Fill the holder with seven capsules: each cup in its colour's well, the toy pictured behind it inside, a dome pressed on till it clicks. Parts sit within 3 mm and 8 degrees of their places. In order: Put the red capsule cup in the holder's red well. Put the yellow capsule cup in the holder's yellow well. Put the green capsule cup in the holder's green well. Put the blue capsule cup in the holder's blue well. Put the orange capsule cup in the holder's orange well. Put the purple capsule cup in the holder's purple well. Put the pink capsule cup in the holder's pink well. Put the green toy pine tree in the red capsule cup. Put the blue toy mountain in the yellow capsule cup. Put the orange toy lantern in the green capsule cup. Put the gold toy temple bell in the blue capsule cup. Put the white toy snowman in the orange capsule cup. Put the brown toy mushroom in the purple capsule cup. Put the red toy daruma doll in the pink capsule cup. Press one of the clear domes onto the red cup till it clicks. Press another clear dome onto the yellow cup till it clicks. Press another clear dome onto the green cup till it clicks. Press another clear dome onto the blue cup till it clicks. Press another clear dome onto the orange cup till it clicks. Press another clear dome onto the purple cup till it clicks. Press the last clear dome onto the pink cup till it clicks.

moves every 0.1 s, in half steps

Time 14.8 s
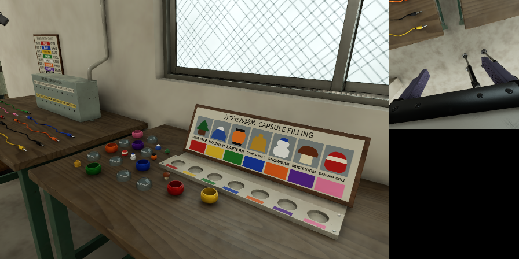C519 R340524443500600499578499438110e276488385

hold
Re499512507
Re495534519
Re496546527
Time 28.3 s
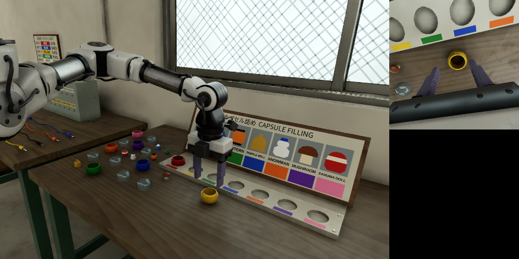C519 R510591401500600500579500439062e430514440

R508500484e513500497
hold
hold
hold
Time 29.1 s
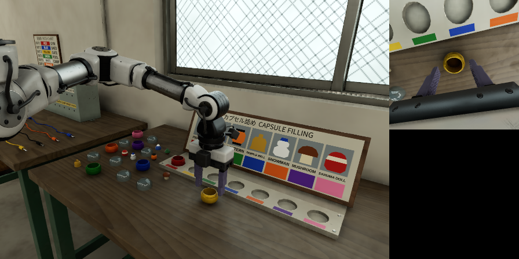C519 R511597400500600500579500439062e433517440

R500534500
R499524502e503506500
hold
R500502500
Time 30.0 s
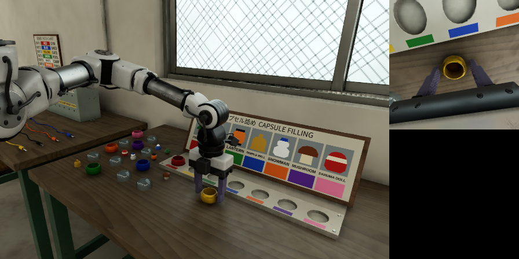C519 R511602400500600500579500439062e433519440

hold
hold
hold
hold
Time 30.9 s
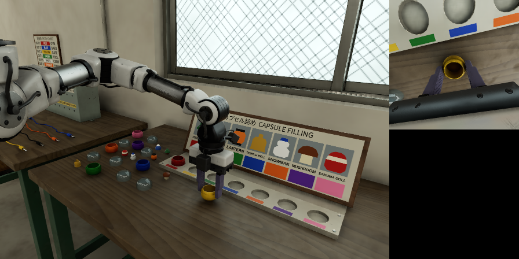C519 R511598400500600500579500439045e433517440

R490444538
R484456567e454474506
R479474592e445482507
R478488606e441498509
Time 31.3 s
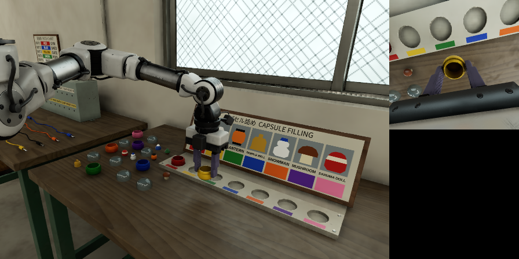C519 R508589412500600499579500439045e424513441

R476498605e448504507
R477506597e458506504
R480512584e469510503
R486516561e480510502
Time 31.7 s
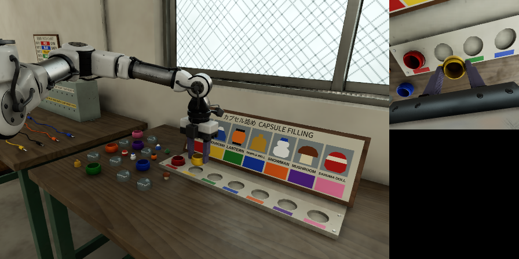C519 R503590432500600499579500439045e415514442

R493520541
R496516520
hold
hold
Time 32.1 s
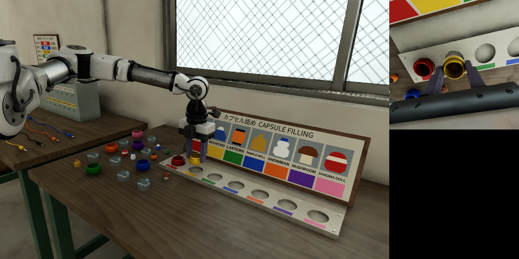C519 R502593438500600499579500439045e414516442

hold
R500514500
R497528500
R497534500
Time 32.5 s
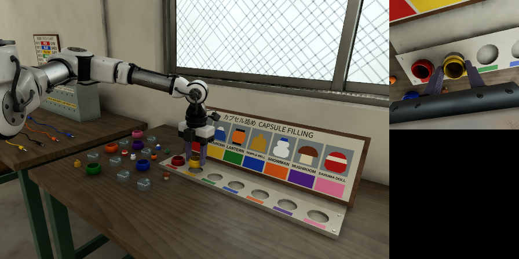C519 R502596438499600499579500439045e414518442

R500530500
R500522500
R500514500
R500508500
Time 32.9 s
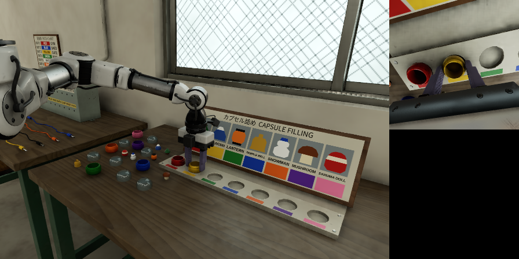C519 R502601438500600499579500439045e414520443

hold
hold
R501500498500500500517
hold
hold
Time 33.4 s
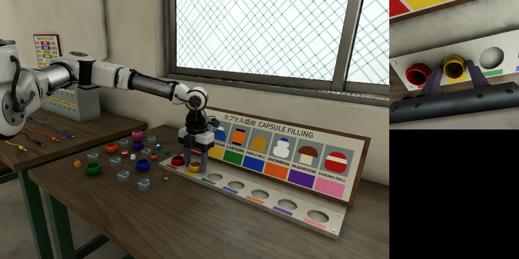C519 R502601438500600499579500439061e414521443

hold
R500496500
R499482502
R494466501e491474498
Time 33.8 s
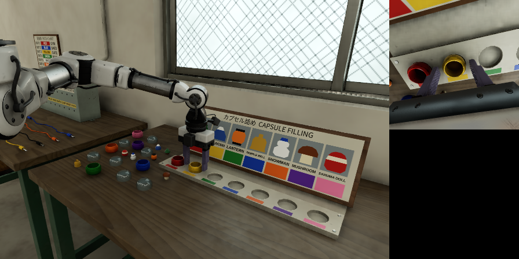C519 R502598438500600499579500439062e414520443

R477456499
R454454499
R426468499
R405484499
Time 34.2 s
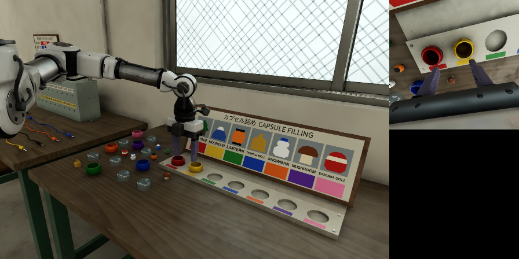C519 R490591438500600500579500439062e405514442

R395496499500500500500e396482482
R393500498
R394502496
R396502498
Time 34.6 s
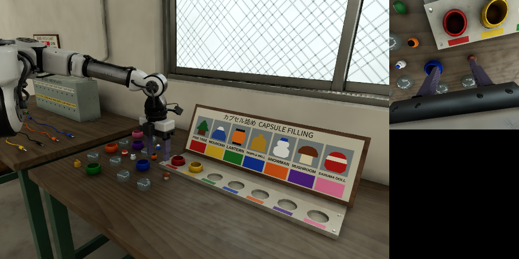C519 R469590437501600500579499439062e383512437

R395502499e402486456
R393502498
R393502498
R396502498
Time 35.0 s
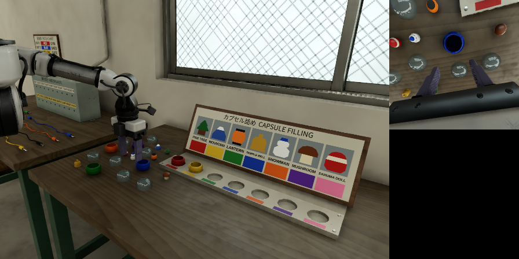C519 R447591436501600500579499439062e362510426

R395502499e413488429
R396502498500500503500
R402500497
R414502497
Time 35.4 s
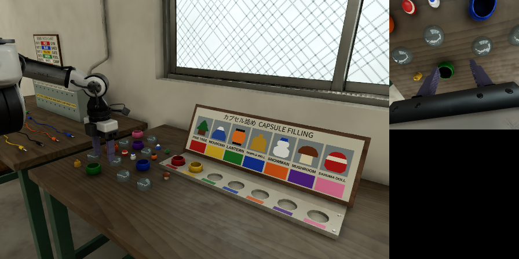C519 R426591436500600500579500439062e345508411

R433502500
R453502498
R474500500
hold
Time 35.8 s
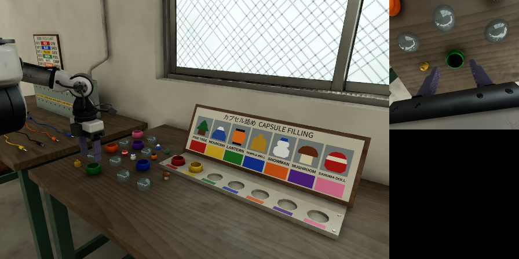C519 R418591436500600500579500439062e338508402

hold
hold
R501514498
R503530500e501510508
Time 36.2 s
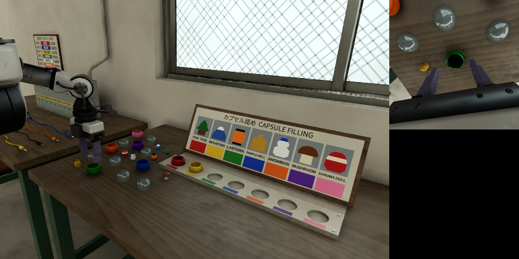C519 R418593435500600500579500439062e338509402

R503540500e505516512
R503540500e505518512
R503534500
R500522500
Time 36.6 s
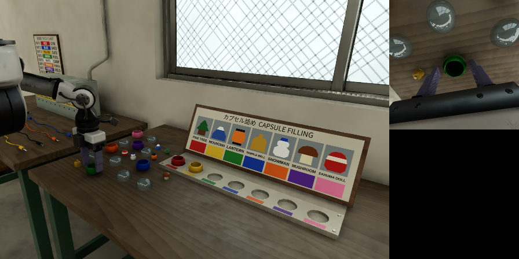C519 R419600436500600500579500439062e339512404

R500512500
hold
R500500500
hold
R500500500500500500479
R500500500
hold
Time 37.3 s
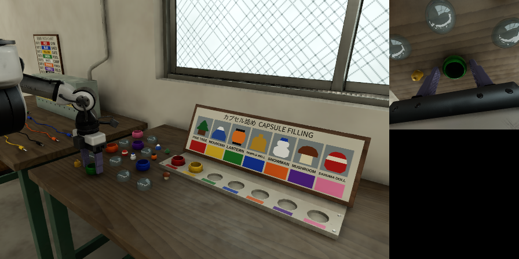C519 R419601435500600500579500439062e339513405

hold
hold
hold
R500498500
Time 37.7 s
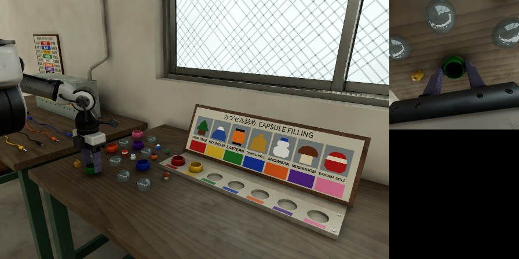C519 R418601435500600500579500439045e339513405

R500482500
R504464498
R521450497
R545446496
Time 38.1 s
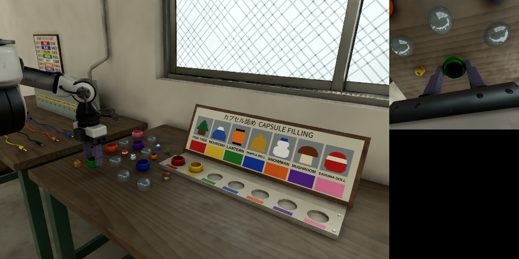C519 R421593435500600500579500439045e339510404

R575458494e547478554
R600476492e569490577
R611492490501500498500e588498585
R613498489e592504580
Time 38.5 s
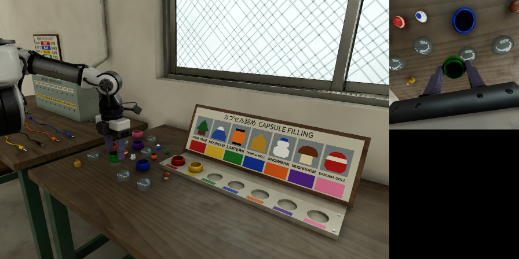C519 R441589433500600500579500439045e352507418

R613500489e597506574
R613500489e602508568
R613500489e608512560
R613498489e610512552
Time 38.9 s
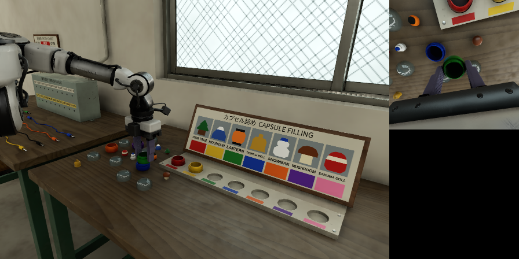C519 R464589431500600500579500439045e374509433

R613500489e609510543
R613500489e609510535
R613500489e611510526
R613498489e610508518
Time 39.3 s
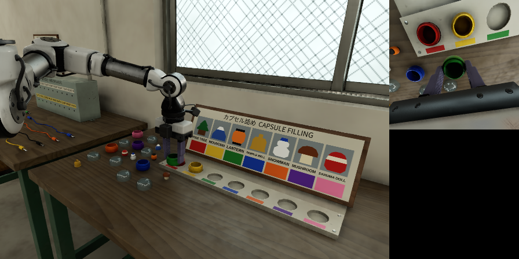C519 R488589429499600500579501439045e397511440

R611498490e608510511
R610500489500500497500e606512504
R601504490
R589508493
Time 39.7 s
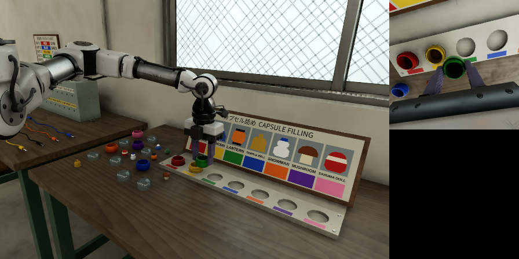C519 R509590427500600500579500439045e419513442

R565516494
R542522496
R521516499
hold
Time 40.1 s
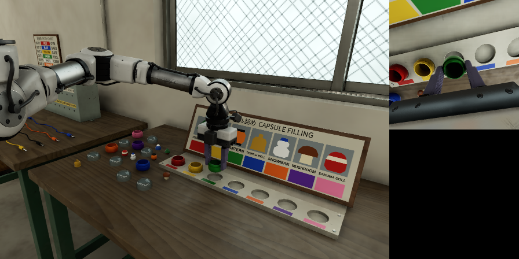C519 R517593427500600500579500439045e429517441

R500500500
hold
R500502500
R500514500
R498526499e503506500
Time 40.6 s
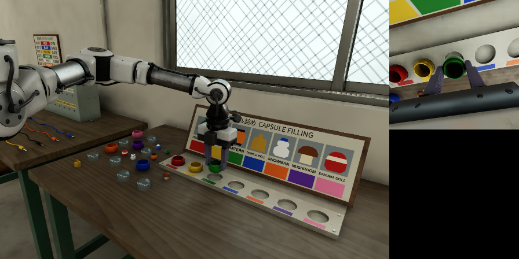C519 R517594426500600500579500439045e429518441

R498532499
R500530500
R500524500
R499516502
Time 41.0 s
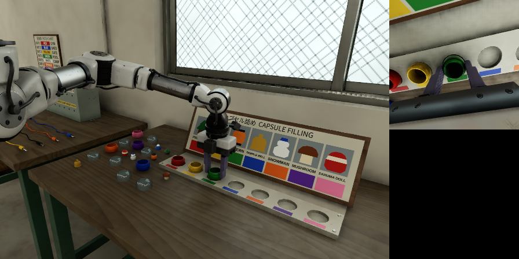C519 R517600426500600500579500439045e430520441

hold
hold
hold
R500500500500500500517
hold
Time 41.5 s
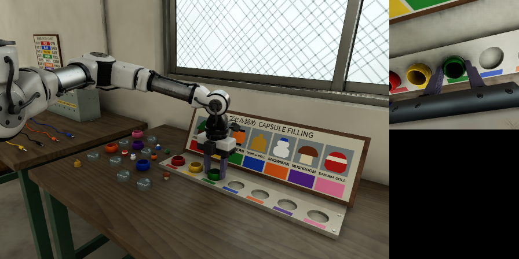C519 R517601426500600500579500439047e430521441

hold
hold
R500498500
R500484500
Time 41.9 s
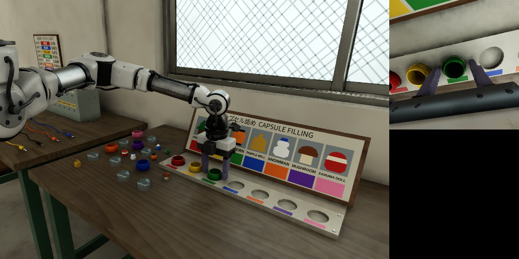C519 R517601426500600500579500439062e430521441

R497466500
R478454505
R456454513e452466505
R428466521e428468506
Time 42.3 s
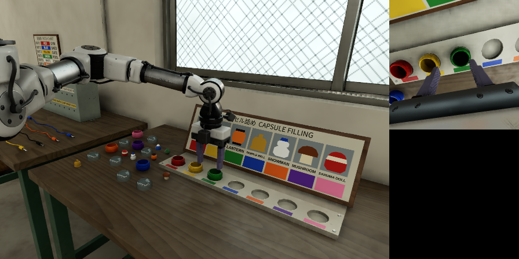C519 R511592428501600501579500439062e425516441

R409482526e408476505
R399496528
R398500530
R398504530e402494490
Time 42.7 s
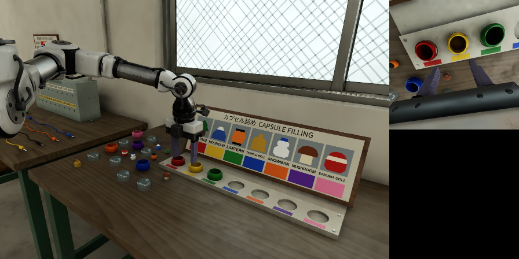C519 R490590434501600500579499439062e404513442

R398504530e400488483
R398502530500500503500
R401502530
R409502526
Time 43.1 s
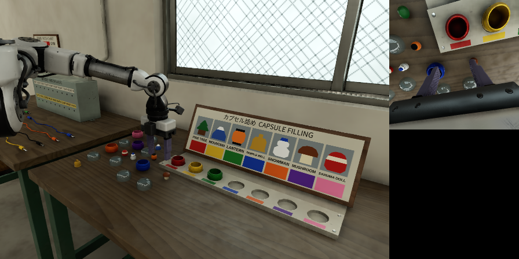C519 R470591440500600501579500439062e384511437

R418502524e426494470
R435502519e442490473
R453502513
R475502505
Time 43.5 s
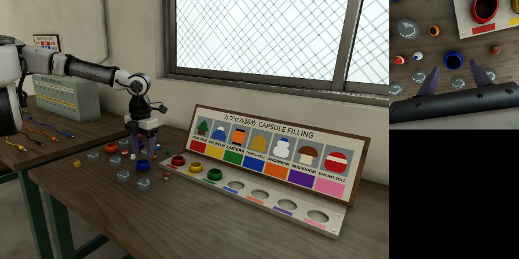C519 R457591443500600500579500439062e371510432

hold
hold
hold
hold
R502514501
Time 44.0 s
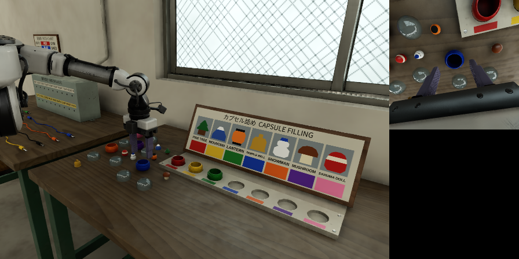C519 R457591443500600500579500439062e370510431

R502530501
R503542500
R501542498
R500534500
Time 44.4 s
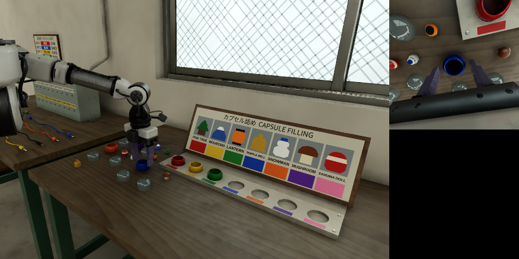C519 R457599443500600500579500439062e371515433

R500522500
R500512500
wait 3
R500500500500500500480
hold
hold
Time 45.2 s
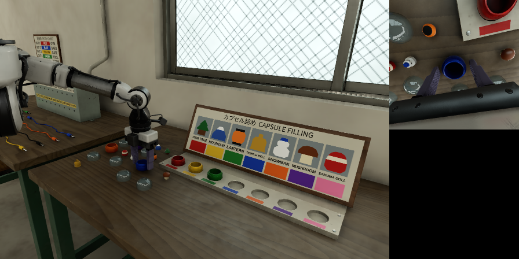C519 R457602443500600500579500439062e371517433

hold
hold
hold
hold
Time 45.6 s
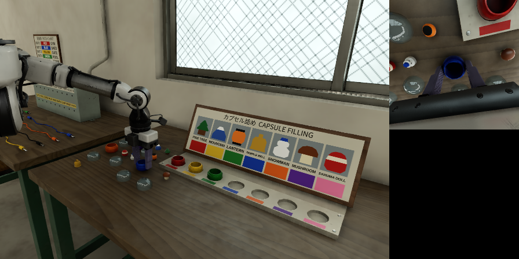C519 R457602443500600500579500439045e371517433

hold
R500488500500500500496
R500470500e498478496
R512454495e508470499
R531444487e523472506
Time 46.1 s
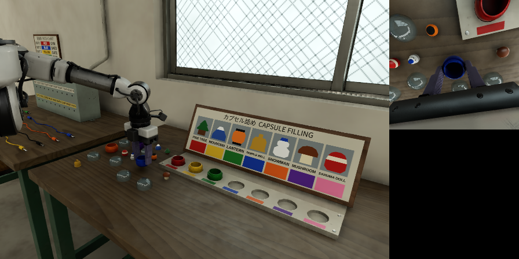C519 R458596443500600500579500439045e371513433

R562450475e552478519
R588468466e577486529
R605484460e601496534
R611494459e607502531
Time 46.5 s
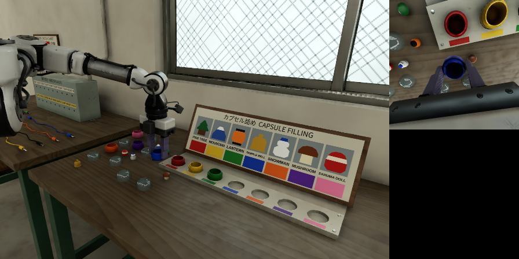C519 R474589437500600500579501439045e386510438

R612498458498500499500e612508524
R611500456e613510517
R611500456e610512510
R611500456e612508502
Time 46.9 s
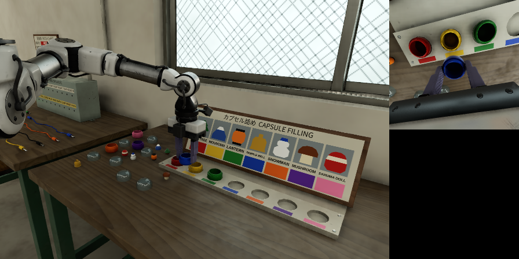C519 R497589428499600500579500439045e410512442

R611500456e613510494
R610500458e611512488
R604502461e606514481
R594506464e593516478
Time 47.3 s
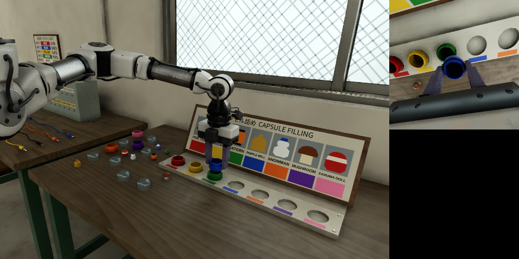C519 R520589420499600500579501439045e433514439

R577512470e575514478
R553520479
R532520490
hold
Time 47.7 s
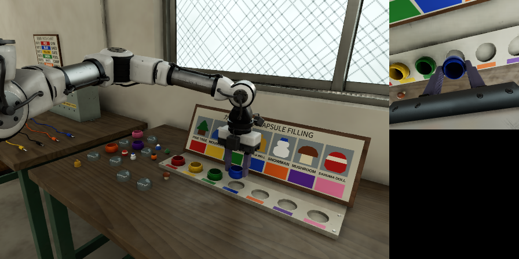C519 R532593415499600500579501439045e446517436

R501502498498502499500
hold
R500500500
hold
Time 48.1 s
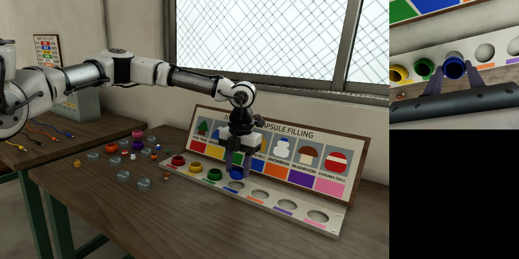C519 R532593415500600499579500438045e445518436

R500508500
R497520500
R496530499
R498532499
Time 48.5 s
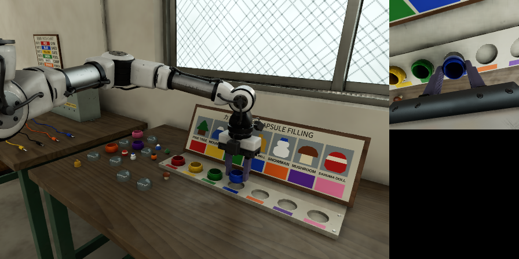C519 R532596415500600499579500438045e445520436

R498528499
R500520500
R499510502
hold
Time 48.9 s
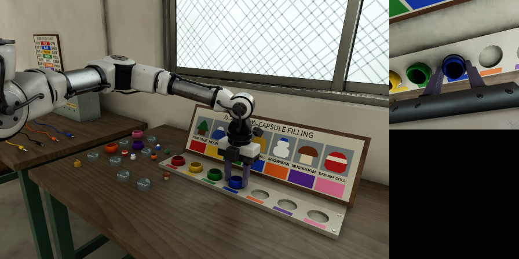C519 R531600415500600499579500438045e446522436

R500504500
hold
hold
R500502500500500500517
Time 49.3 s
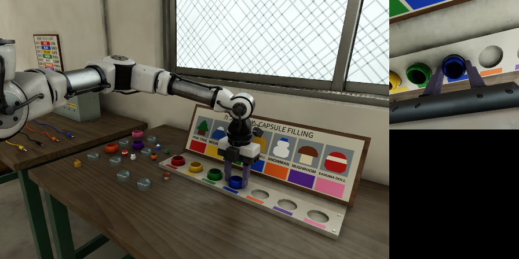C519 R532600415500600499579500438045e446522436

hold
hold
hold
hold
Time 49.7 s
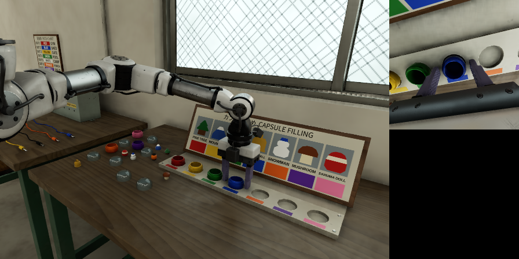C519 R532601415500600499579500438062e446523436

hold
R500490500e501484498
R500470500e498474499
R486454507
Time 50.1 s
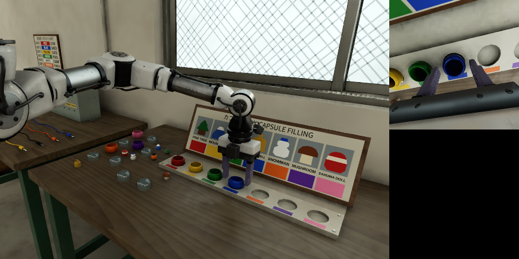C519 R531597415500600499579500438062e446520436

R462452521
R437464536
R415480550e411480523
R405494556502500501500e400482521
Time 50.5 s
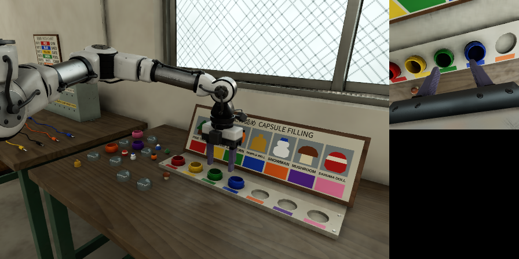C519 R517591423500600500579500438062e433515440

R399498560e396486516
R401500558e396492510
R401502558e395496505
R401502558e398496499
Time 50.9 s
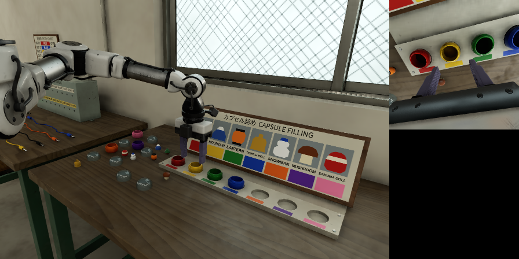C519 R497590435500600500579500438062e411513442

R398502558e398492492
R398502558e401492486
R401502558502498501500e404494481
R401500558e408496476
